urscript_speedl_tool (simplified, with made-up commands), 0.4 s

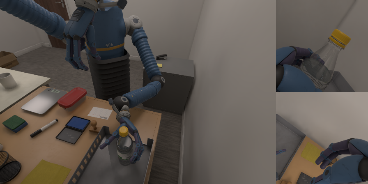R -155 208 419, 3 100 9, -47 10 -88, 54, tips 15 7 144, 24 76 142, 6 76 143, -9 32 70. L -65 491 243, -37 19 -91, -92 5 38, 114, tips 15 27 138, 23 -102 142, 6 -102 142, -10 -102 138. Camera 609, 1 63 78, 100 -2 0

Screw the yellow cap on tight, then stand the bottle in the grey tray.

right: speedl(in_tool([0.000, 0.000, 0.000, 0.00, 0.00, 0.00]), a=5)
right: rq_move(136)
right: set_thumb([0.000, 0.000, 0.000])
right: set_index([0.000, 0.000, 0.000])
right: set_middle([0.000, 0.000, 0.000])
right: set_ring([0.000, 0.000, 0.000])
left: speedl(in_tool([0.002, -0.003, -0.026, 0.00, 0.00, 0.00]), a=5)
left: rq_move(4)
left: set_thumb([0.000, 0.000, 0.000])
left: set_index([0.000, 0.000, 0.000])
left: set_middle([0.000, 0.000, 0.000])
left: set_ring([0.000, 0.000, 0.000])
